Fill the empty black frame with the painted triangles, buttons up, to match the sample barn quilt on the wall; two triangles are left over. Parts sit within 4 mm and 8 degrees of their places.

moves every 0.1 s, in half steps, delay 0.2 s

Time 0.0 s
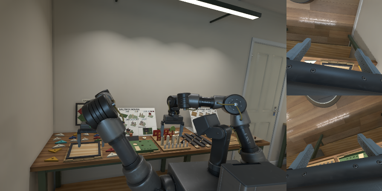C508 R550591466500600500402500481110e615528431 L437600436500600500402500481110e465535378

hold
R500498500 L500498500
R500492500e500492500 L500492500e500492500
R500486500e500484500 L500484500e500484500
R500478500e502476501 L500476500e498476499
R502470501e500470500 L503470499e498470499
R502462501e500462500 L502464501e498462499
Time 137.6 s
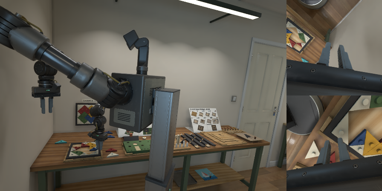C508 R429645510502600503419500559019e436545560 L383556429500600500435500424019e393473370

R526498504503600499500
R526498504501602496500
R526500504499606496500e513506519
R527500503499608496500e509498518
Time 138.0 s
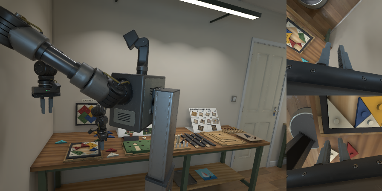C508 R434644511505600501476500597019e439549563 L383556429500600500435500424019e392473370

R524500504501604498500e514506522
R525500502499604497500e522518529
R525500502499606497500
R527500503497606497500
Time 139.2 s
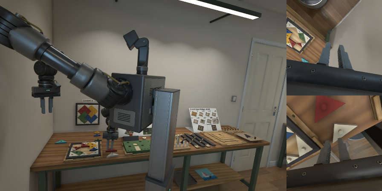C508 R447645512497599489598500478019e454560579 L383556429500600500435500424019e393473370

R518508504497586501500e499502497
R513520504497566501500e501508496
R508536503499544502500e513526498
R506546502500524500500e522534499
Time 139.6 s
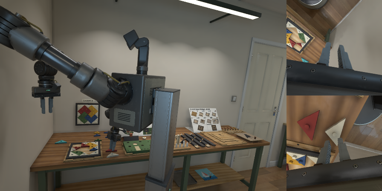C508 R451647513490599491569500428019e455562579 L383556429500600500435500424019e392473370

R504540501
R501526503
hold
hold
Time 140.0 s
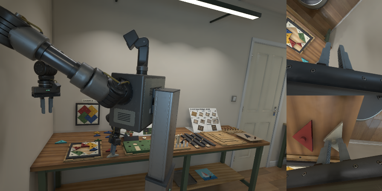C508 R452655514489599492561500421019e459567579 L383556429500600500435500424019e392472370

R501500498
hold
hold
R500500500
R500500500500500500481
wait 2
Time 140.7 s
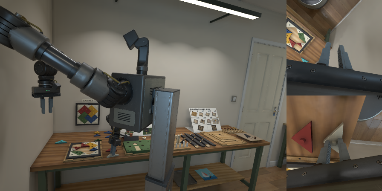C508 R452655513489599492561500421019e459567579 L383556429500600500435500424019e392473370

hold
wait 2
R500492500
R500476500
R491454501500498500500
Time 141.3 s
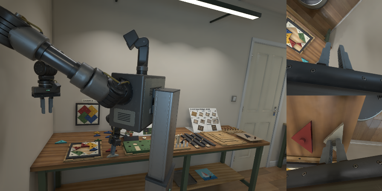C508 R452655513489599492561500421010e459567579 L383556429500600500435500424019e392473370

R477436505500494500500
R449438513500488500500
R421454522500482500500
R393472530500476500500e485446514
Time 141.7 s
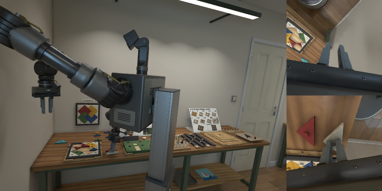C508 R447644514489599491564500424010e454559580 L383556429500600500435500424019e392472370

R375482534500472500500e483452507
R366490535500470500500e477458494
R361492536499468502500
R361496536499468502500
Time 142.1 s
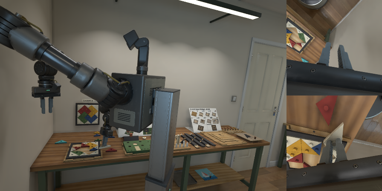C508 R425640521491599489577500436010e450549581 L383556429500600500435500424019e393473370

R364500535499468502500
R366504535501468503500
R368508536502468501500e444480420
R375510534502470501500e442486402
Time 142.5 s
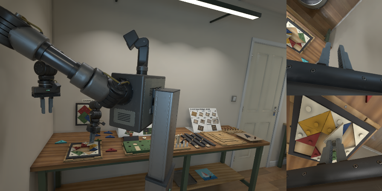C508 R401640527493599487588500452010e443545573 L383556429500600500435500424019e393473370

R387510530502474501500e447496387
R412514523501480503500e455510388
R440516516501486503500e470516401
R467520510
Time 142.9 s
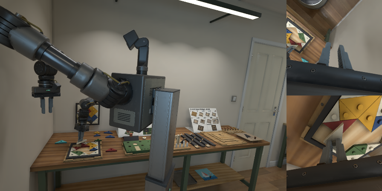C508 R377642533496599486595499470010e432544552 L383557429500600500435500424019e392472370

R486526504
R497524501502500501500
hold
hold
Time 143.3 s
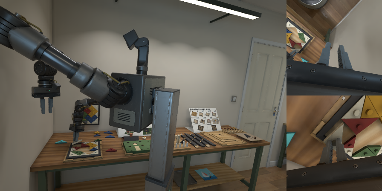C508 R371645535496599486597500474010e430549541 L383556429500600500435500424019e392472370

hold
R500500500
R500504500500498500500
R500510500
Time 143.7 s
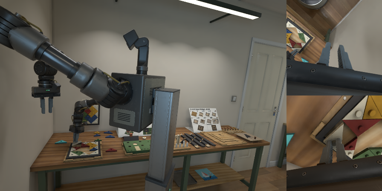C508 R371646535496599487597500474010e430549540 L383556429500600500435500424019e392472370

R500514500
R500512500
R500512500
R500514500
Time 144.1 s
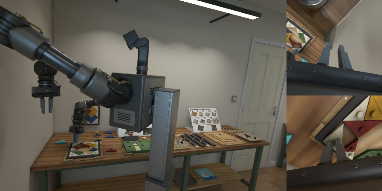C508 R371649535496599487597500475010e431551538 L383556429500600500435500424019e392472370

R497514501
R497508501
R498504499
hold
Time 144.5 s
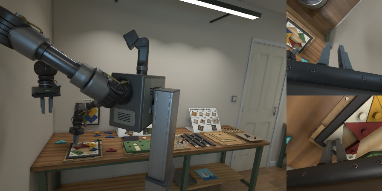C508 R371651535496599487597500475010e431554534 L383556429500600500435500424019e392472370

hold
hold
R502500501500500500510
R502500501500500500509
hold
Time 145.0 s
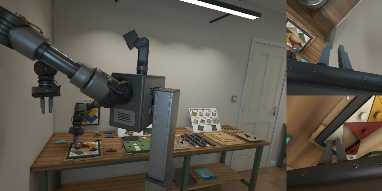C508 R371651535496599487597500475010e431555534 L383556429500600500435500424019e392472370

hold
R500494500
R500478500
R508470501
